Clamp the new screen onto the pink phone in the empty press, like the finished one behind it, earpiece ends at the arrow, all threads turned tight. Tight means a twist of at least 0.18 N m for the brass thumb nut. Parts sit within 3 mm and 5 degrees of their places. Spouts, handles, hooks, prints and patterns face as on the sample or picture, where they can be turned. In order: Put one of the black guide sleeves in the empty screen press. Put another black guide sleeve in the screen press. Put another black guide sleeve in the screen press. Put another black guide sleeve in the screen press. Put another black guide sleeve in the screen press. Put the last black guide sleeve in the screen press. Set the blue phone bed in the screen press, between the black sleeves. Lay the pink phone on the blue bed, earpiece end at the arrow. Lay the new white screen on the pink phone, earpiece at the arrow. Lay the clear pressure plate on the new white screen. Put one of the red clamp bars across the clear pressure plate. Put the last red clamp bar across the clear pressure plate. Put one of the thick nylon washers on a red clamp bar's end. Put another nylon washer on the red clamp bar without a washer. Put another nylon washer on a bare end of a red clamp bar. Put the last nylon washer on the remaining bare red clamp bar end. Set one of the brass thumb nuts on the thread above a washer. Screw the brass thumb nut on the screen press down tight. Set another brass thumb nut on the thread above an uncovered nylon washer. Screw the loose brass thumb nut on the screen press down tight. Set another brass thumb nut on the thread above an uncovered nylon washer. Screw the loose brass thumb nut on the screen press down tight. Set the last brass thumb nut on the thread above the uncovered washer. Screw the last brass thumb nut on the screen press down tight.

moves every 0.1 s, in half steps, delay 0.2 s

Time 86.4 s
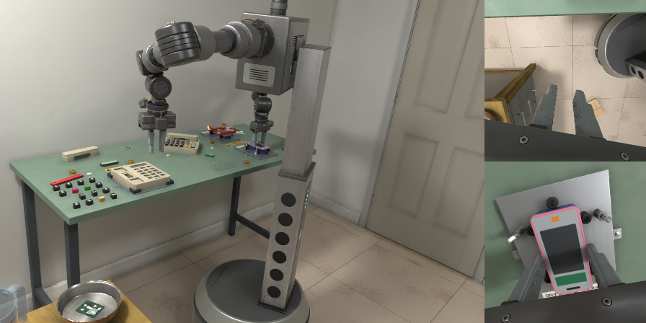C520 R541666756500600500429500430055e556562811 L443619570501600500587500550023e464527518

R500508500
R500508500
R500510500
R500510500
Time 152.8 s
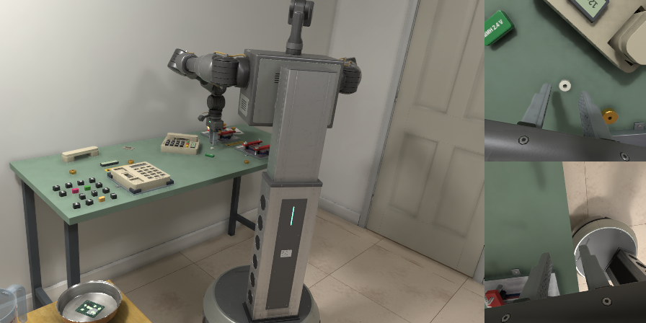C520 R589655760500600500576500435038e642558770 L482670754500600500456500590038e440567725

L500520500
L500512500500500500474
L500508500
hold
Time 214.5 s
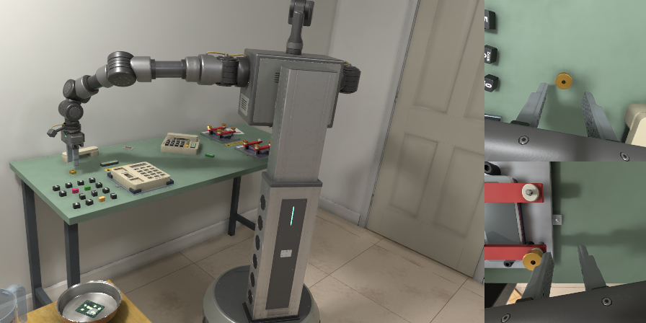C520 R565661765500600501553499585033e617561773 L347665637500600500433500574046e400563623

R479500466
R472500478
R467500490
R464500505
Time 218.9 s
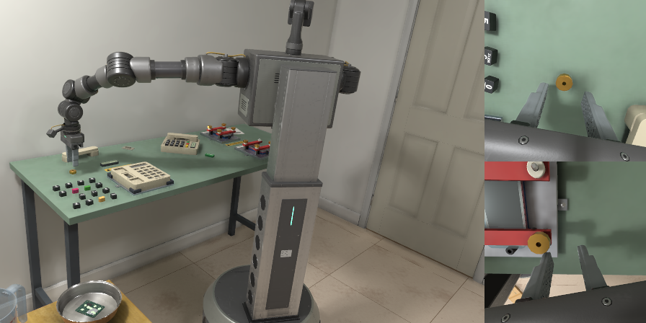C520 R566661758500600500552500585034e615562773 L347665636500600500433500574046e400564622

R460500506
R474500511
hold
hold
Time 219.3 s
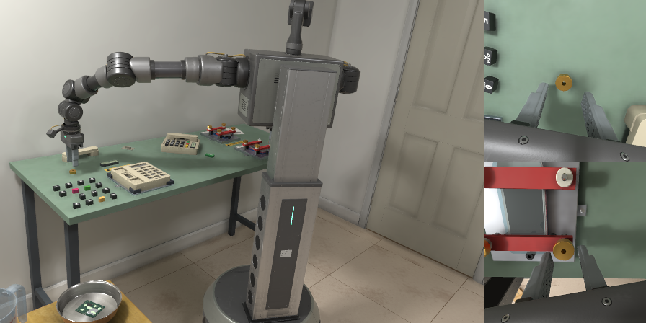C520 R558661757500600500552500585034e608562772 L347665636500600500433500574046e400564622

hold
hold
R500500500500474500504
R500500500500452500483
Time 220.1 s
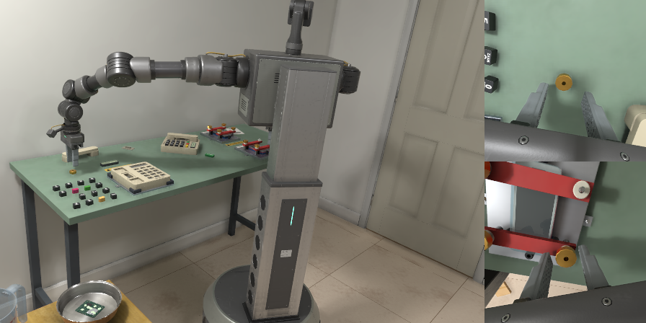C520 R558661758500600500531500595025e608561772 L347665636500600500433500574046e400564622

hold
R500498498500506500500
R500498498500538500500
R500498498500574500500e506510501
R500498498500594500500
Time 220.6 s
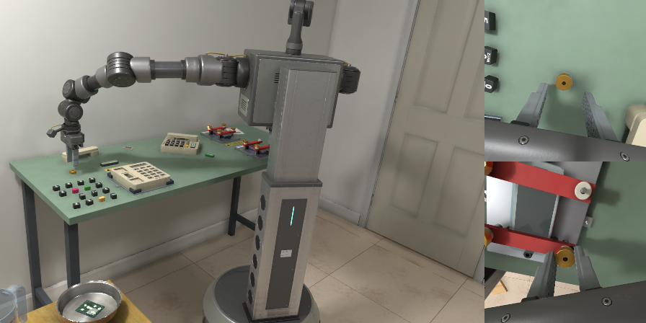C520 R558661758500600500534500594025e608562772 L347665636500600500433500574046e400564622

R500498498500600500500
R500498498500602500500e506510501
R500498498500602500500
R500498498500602500500
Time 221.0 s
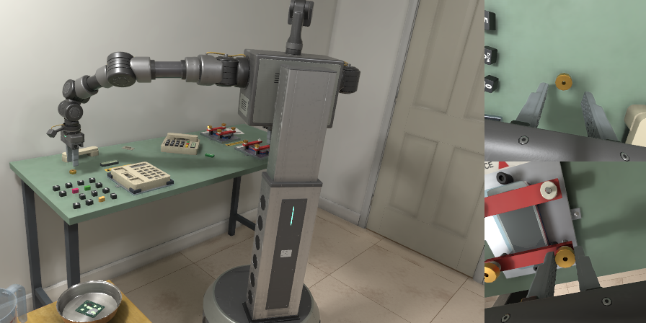C520 R558661758500600500582500557025e609564772 L347665637500600500433500574046e400564622

R500498498500600500500
R500498498500600500500e502506500
R500498498500600500500e498492500
R500498498500600500500
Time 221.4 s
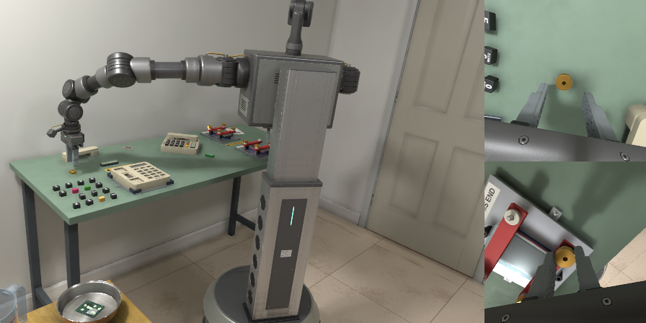C520 R558661758500600500600500492025e610567772 L347665637500600500433500574046e400564622

R500498498500600500500e500502500
R500498498500600500500e500502500
R500498498500600500500e498492500
R500498498500600500500
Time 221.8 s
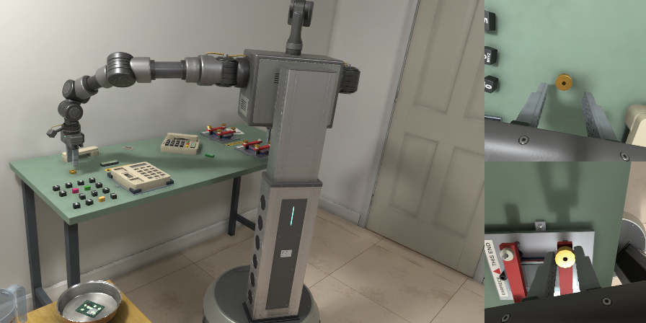C520 R558661758500600500572500431025e610567772 L347665637500600500433500574046e400564622

R500498498500596500500e500502500
R500500500500474500500
hold
hold
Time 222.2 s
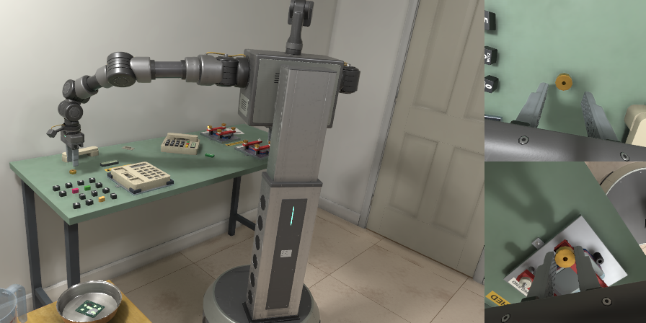C520 R558661758500600500521500402025e610566772 L347665636500600500433500574046e400564622

hold
hold
R502500500500518500500
R502500500500536500500
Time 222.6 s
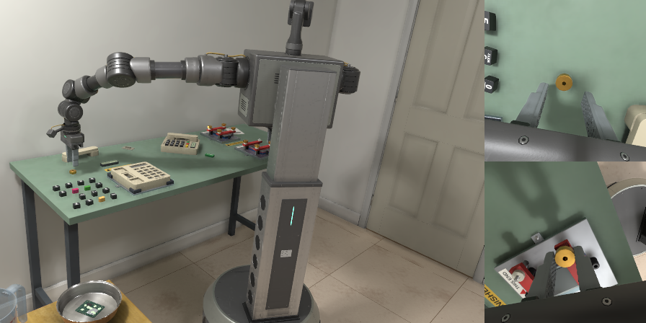C520 R558661758500600500548500412025e610565772 L347665636500600500433500574046e400564622

R502500500500540500500
R500500500500530500500
hold
R500500500500508500500
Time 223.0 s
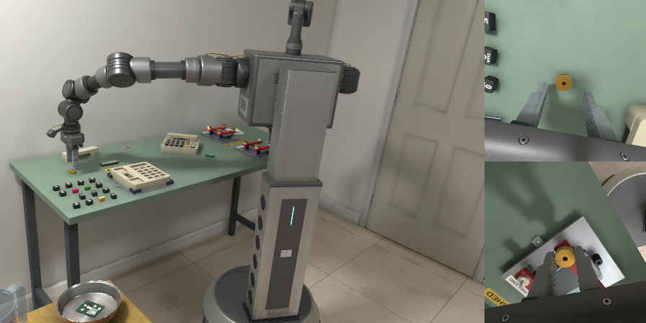C520 R558661758500600500531500405025e610567772 L347665636500600500433500574046e400564622

hold
hold
R500500500498504500511 L500508498500506500500
L499518496500512500500
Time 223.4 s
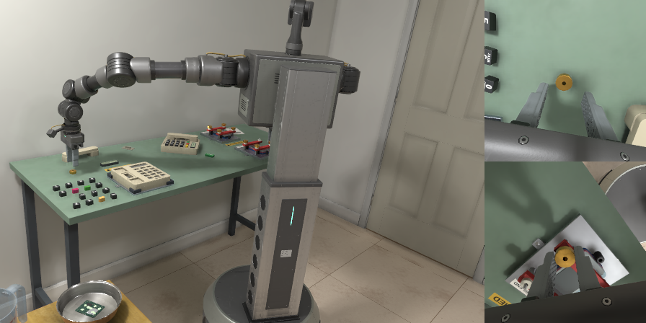C520 R558661758500600500527500404025e610567772 L347665636500600500433500574046e400564622

L501528496500516500500
R500500500500502500500 L501532496500514500500
L500532498
L500528500
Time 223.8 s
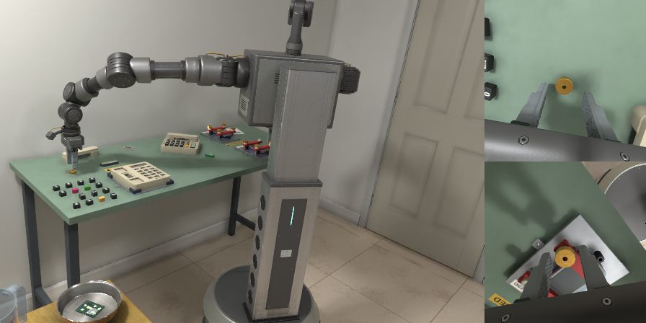C520 R558661758500600500526500403036e610567772 L347669636500600500439500579046e399565625

L500518500
L502512500500500500471
hold
L502504500
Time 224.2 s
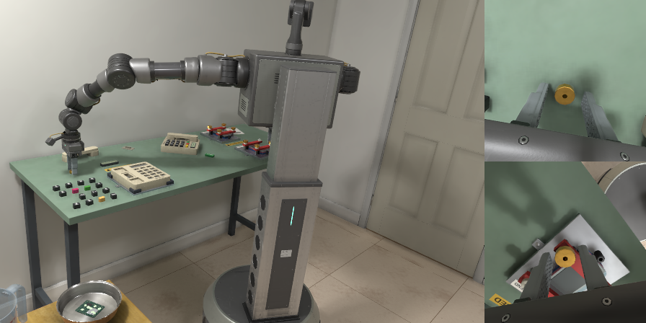C520 R558661758500600500525500403036e610567772 L347674636500600500441500580046e399566628

hold
hold
hold
hold
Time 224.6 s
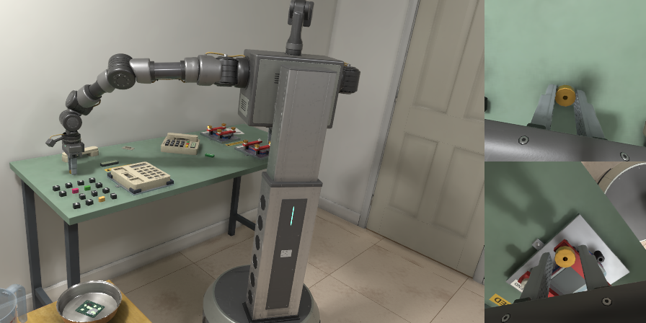C520 R558661758500600500525500403036e610567772 L347674636500600500441500580025e399566628

L500502498500500500490
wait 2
L500502500
R500498500 L500500500
R500490500 L500494500
R504480499 L502482501
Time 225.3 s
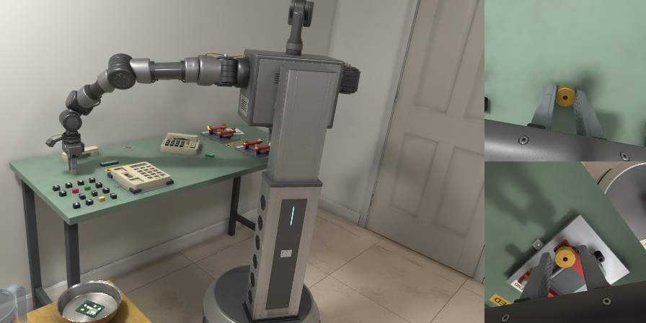C520 R558661758500600500525500403036e610567772 L347674636500600500440500580025e399566628

R515468494e511464503 L515454513
R534464489 L535428526500498500500
R569472479 L570414549
R601488467 L599416566
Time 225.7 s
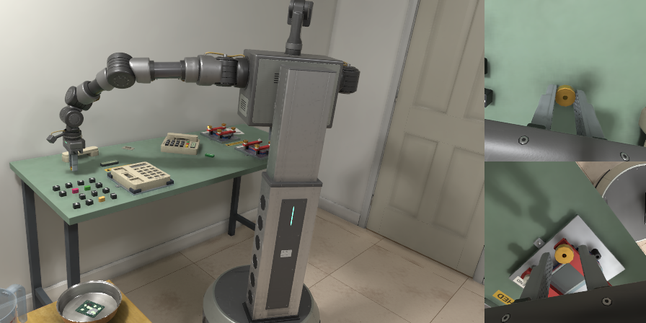C520 R560656757500600500526500403036e613561773 L350667638500600500440500580025e400563621

R622498462 L615434581500498500500
R628500460500500500500e607486490 L620462586
R620502462e605484482 L621486588e503498495
R605500466e596490480 L621498590500498498500
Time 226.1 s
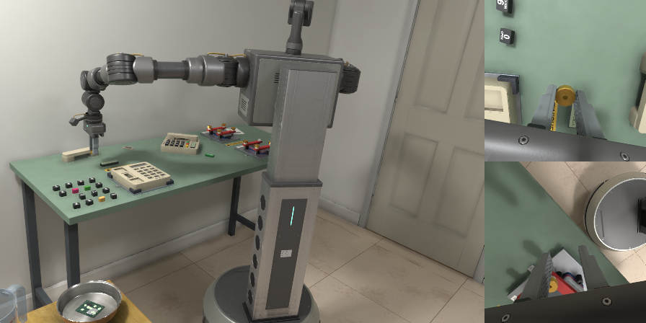C520 R583655750500600500525500403036e632560772 L371654652499600500439499579025e405561609

R574500475 L623504587
R542498487 L625502589501496498500
R516502496 L624502587
R504500499 L624502587
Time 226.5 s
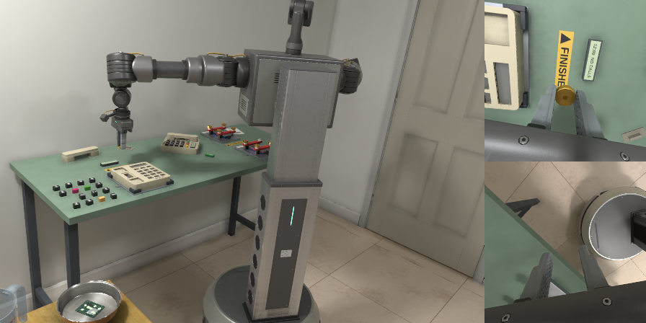C520 R598654745500600500525500403036e647559768 L394654670499600500438499578025e402561615

L624504587500498498500
R500500500 L624502587500496498500
L624500585e486506644
L624500585500498498500e501502661
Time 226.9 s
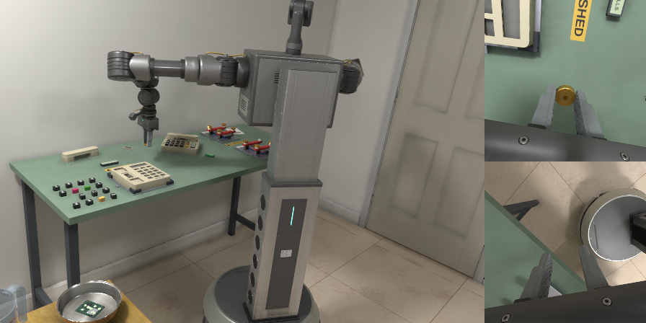C520 R599654745500600500525500403036e648559768 L418654687499600500436499577025e398562636

L622498585500498500500e514498672
L622500583500496498500e531498674
L622500583e550494675
L622500583e568482675
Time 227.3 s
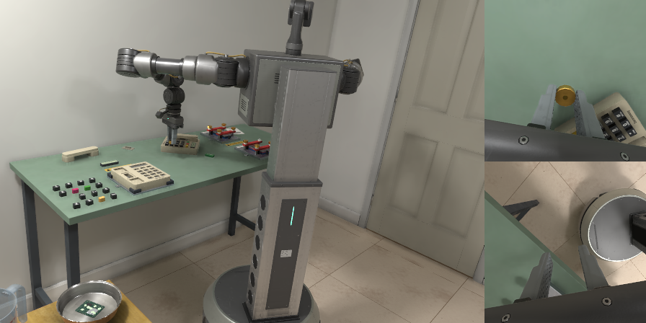C520 R599654745500600500525500403036e648559768 L443654704499600500435500576025e400562669

L623498583500498500500e581484668
L621498581500496500500e593490650
L621500581
L622500583502498500500
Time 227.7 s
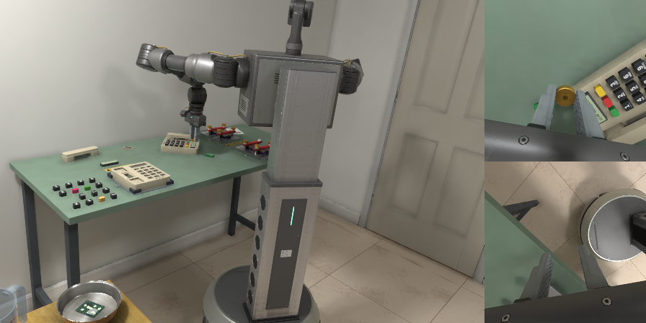C520 R599655745500600500525500403036e648559768 L467654720499600500434500575025e415560702

L623500583502498500500e620488608
L623500583e625480597
L623498583500498500500e623486583
L623498581500498500500e620500569
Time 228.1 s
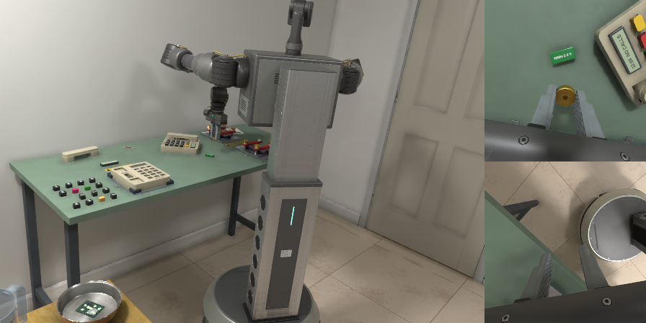C520 R599654745500600500525500403036e648559768 L491654737500600500433500574025e439558725

L621498581e623506556
L623500581502498500500e627506549
L623502581502496500500e631508540
L621500579e632508527
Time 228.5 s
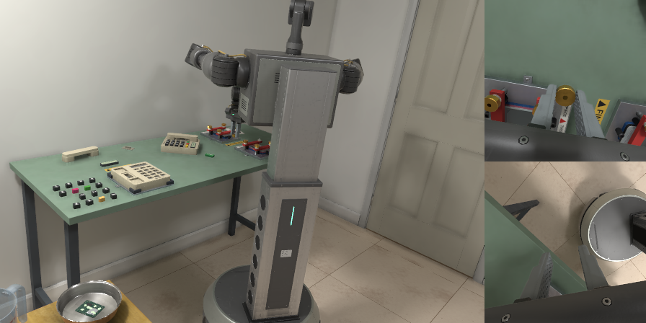C520 R599655745500600500525500403036e648559768 L515654753499600499432500573025e464559737

L613504575e630512517
L601512568502498500500e626516510
L570518549
L540522529
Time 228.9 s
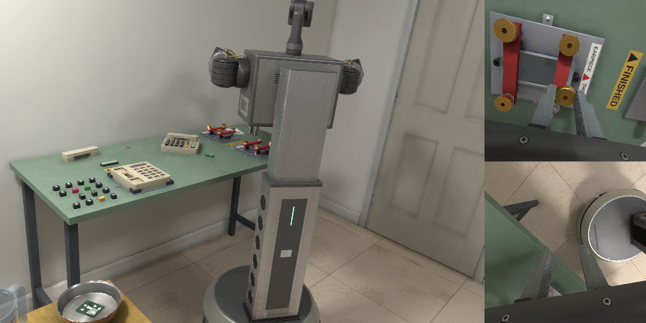C520 R599655745500600500525500403036e648559768 L538655768499600500430500572025e491561741

L513516511
hold
hold
hold
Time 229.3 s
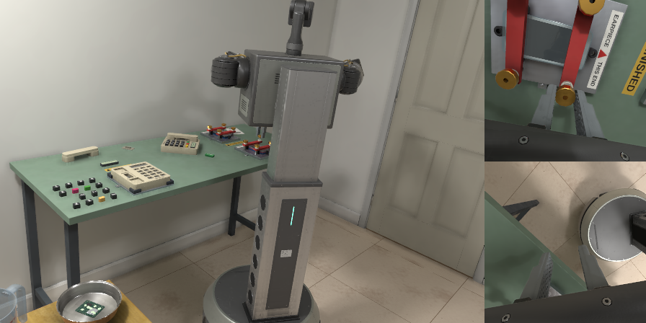C520 R599655745500600500525500403036e648559768 L544658772500600500430499571025e498564741

L500500500
L500502500
L498506500
L498508500
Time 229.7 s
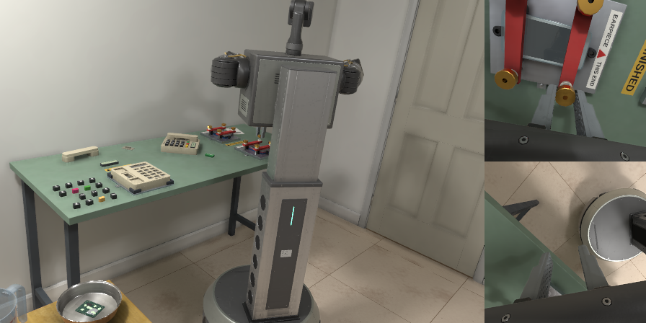C520 R599655745500600500525500403036e648559768 L544659772500600500430499571025e498564741

L500508500
L500508500
L500510500
L501508498
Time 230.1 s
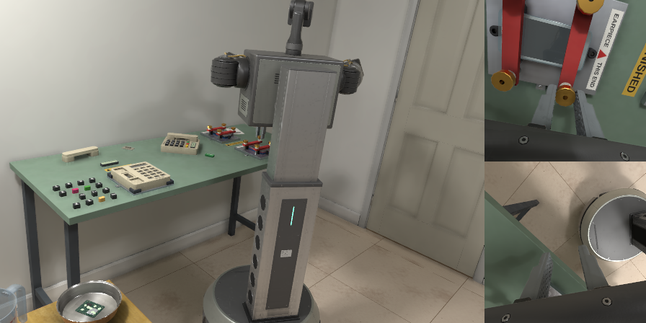C520 R599655745500600500525500403036e648559768 L543660772499600500430499571025e499565740

hold
hold
L501506498500548500500
L501506498498598500500
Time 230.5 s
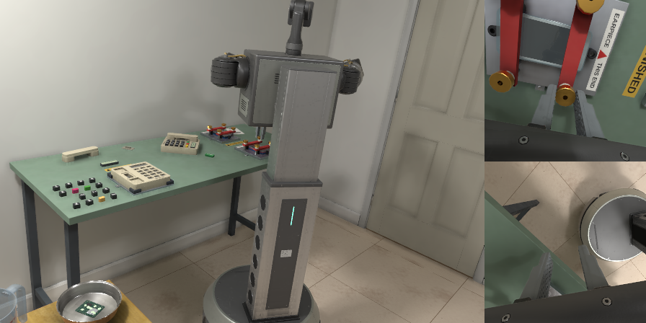C520 R599655745500600500525500403036e648559768 L543660772500600500430499571025e499565740

L501506498498626500500
L501506498498630500500e510486500
L501506498498630500500e509492502
L501506498498624500510e504502501
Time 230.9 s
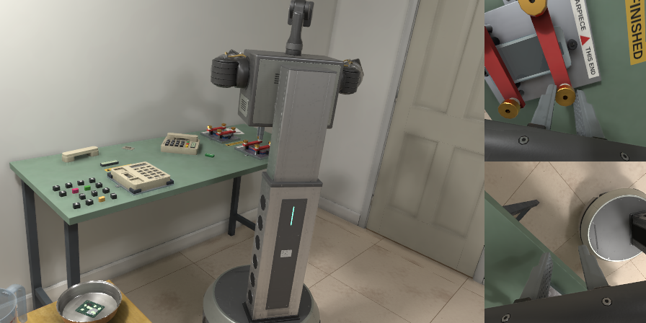C520 R599655745500600500525500403036e648559768 L543661772500600500496500600025e500561740

L501506498498582500509
L501506498498536500500
hold
L500500498
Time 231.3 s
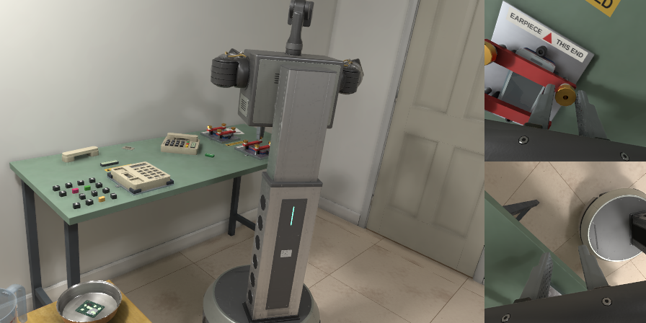C520 R599655745500600500525500403036e648559768 L544661772500600500552500586034e501561740

L497498495
L495498489
L502498485
L512500481
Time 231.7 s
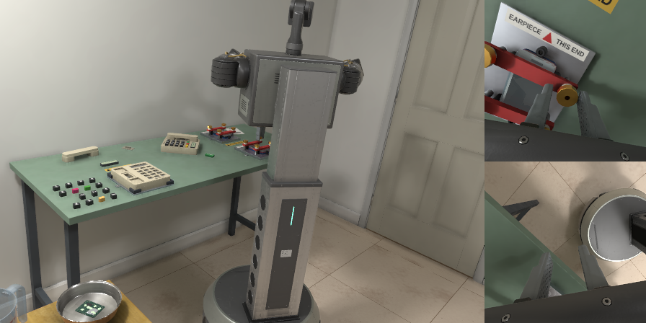C520 R599655745500600500525500403036e648559768 L543661771500600500552500585034e500561741

L514500472500500500500
L508500465
L495500462
L480500468
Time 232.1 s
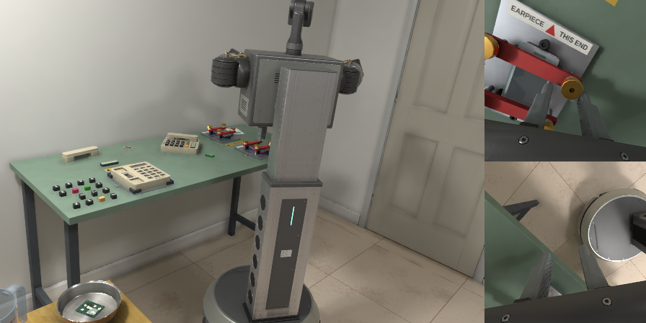C520 R599655745500600500525500403036e648559768 L546661768500600501552499585035e500561741

L472500480
L471500491
L468500504
L466500514
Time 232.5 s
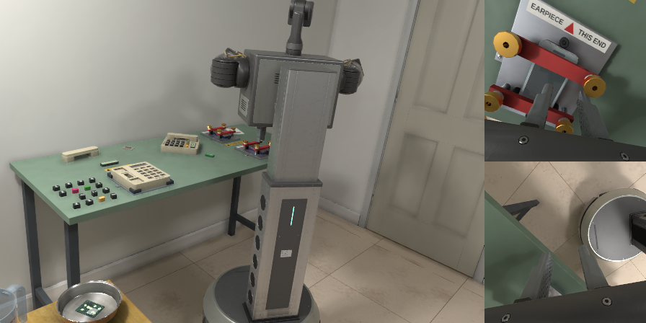C520 R599654745500600500525500403036e648559768 L543661762501600500553500585034e494560741

L466500523
L473500525
L482500529
L494500532
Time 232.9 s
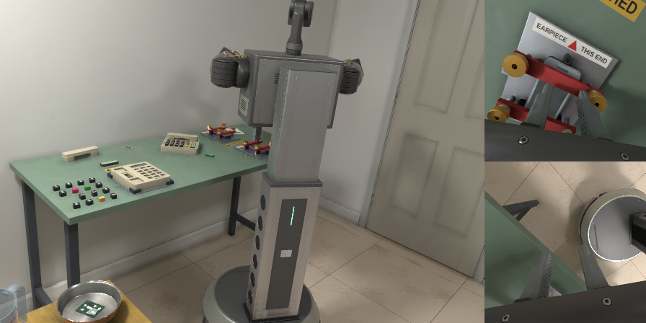C520 R599654745500600500526500403036e648559768 L537661765500600500552500585033e491560741

L509500535
L522500530
L531500519
L536500505
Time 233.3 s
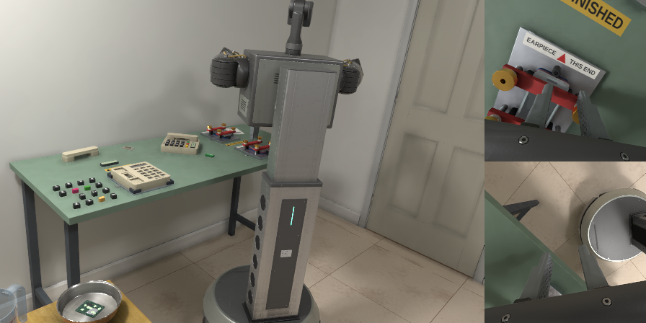C520 R598655745500600500526500403036e648559768 L536661771499600500552500586034e493561741

L541500492
L540500478
L532500471
L522500474
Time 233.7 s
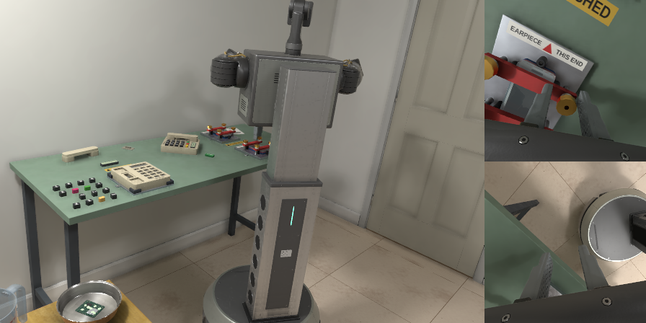C520 R599655745500600500525500403036e648559768 L542662772500600501552500586034e498561741

L513500470
L501500465
R498498499 L487500464
L476500471
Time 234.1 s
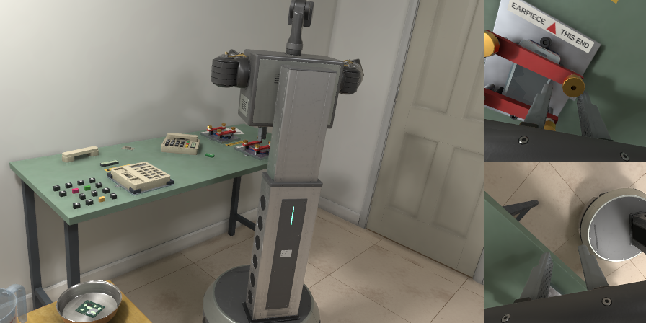C520 R599655745500600500525500403036e648559768 L546661767500600501552499585034e499562741

L471500482
R498500500 L470500495
L467500508
L467500518
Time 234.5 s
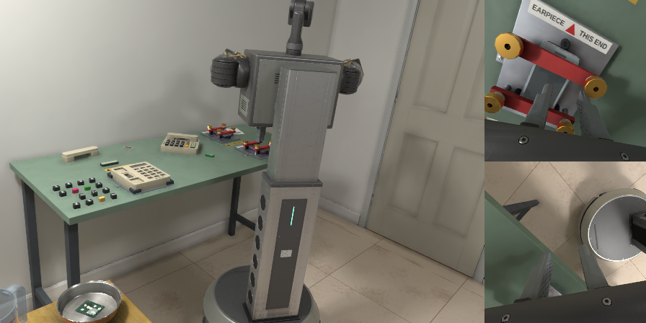C520 R599654745500600500525500403036e648559768 L542661762500600500553500585034e493561741

L473500523
L478500526
L487500530
L498500533
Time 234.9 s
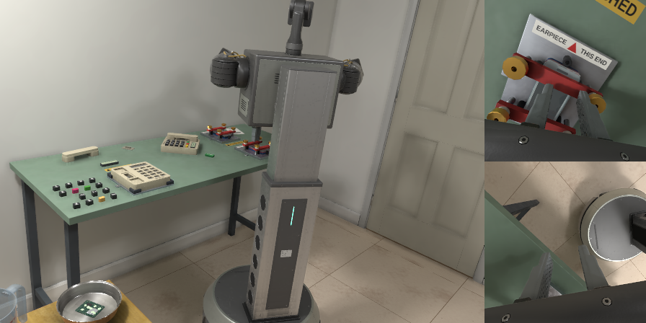C520 R598654745500600500526500403036e647559768 L536661765500600499552501585033e490561741

L514500534
L525500527
L532500515
L537500501
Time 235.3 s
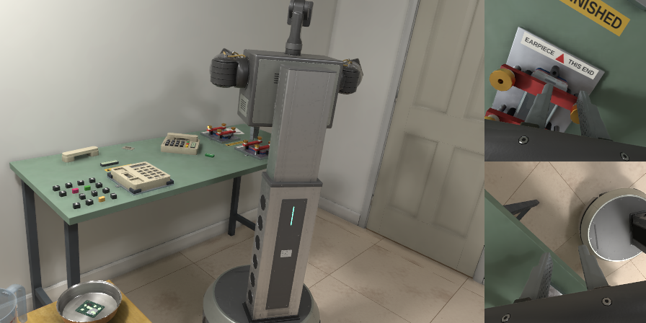C520 R598655745500600500526500403036e647559768 L536662771499600500552501586034e493562741

L542500488
L539498476
L530498470
L522500472
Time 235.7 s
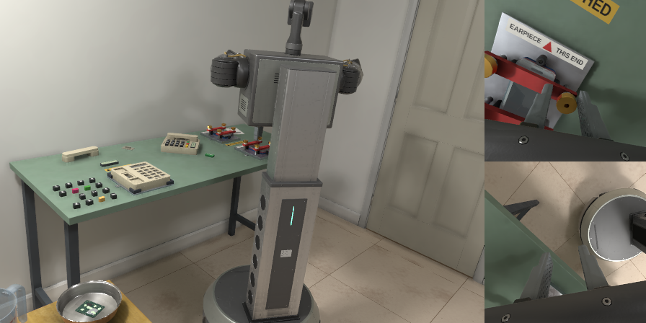C520 R599655745500600500525500403036e648559768 L543662771499600501552500586034e498562741

L510502467
L497502464
L483502465e480492501
L473502474
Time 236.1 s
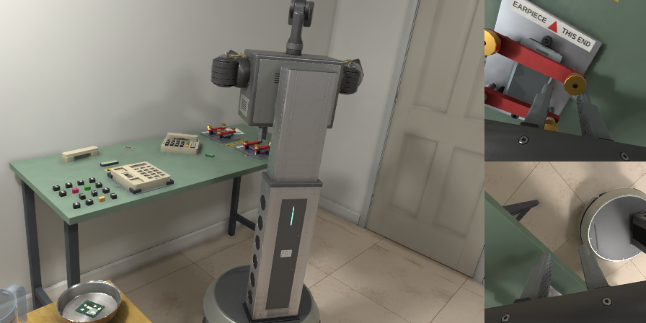C520 R599655745500600500525500403036e648559768 L546661766500600501553499585034e498562741

L470500487
L469500499
L468500512
L468500520
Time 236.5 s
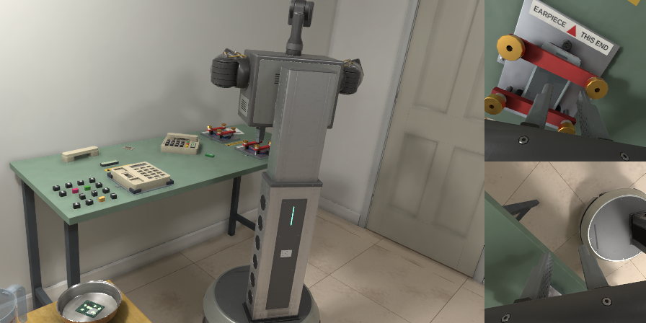C520 R599654745500600500525500403036e648559768 L542662762500600500553500585034e493561741

L473500525
L478500526
L481500525
L484500527
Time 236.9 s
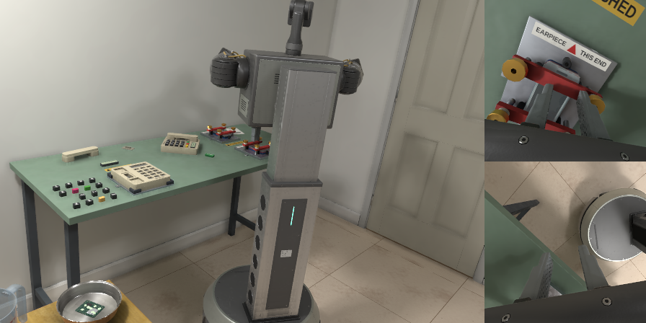C520 R598654745500600500526500403036e647559768 L536662765500600499552501585033e490561741

L497500530
L512500532
L530500528
L536500520
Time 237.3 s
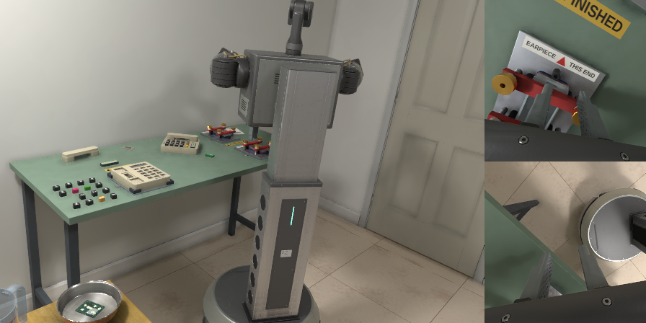C520 R599655745500600500525500403036e648559768 L535662771500600500552500585034e492561741

L540500503
L536500489
L524500488
hold
